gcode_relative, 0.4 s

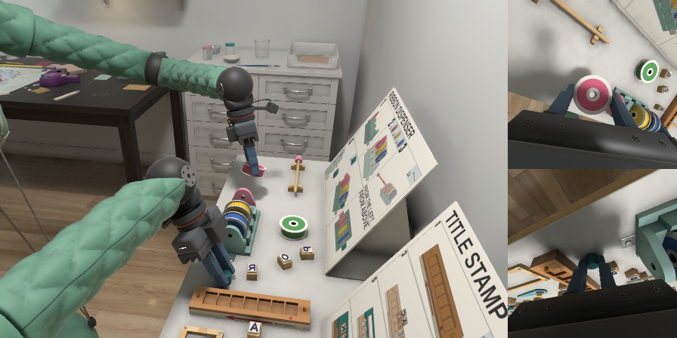R 650 -361 20, 40 -24 -88, 52 85 0, 21. L 767 -62 81, 17 -26 -95, -6 -97 25, 63. Base. Camera 587 -900 549, 19 85 -49, 98 -20 1

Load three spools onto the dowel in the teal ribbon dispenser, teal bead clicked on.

T1 G91 G1 X0.0 Y0.0 Z0.0 A0.0 B0.0 C0.0 S9.5
T2 G91 G1 X-9.0 Y-8.8 Z23.3 A-3.9 B12.0 C9.0 S49.7
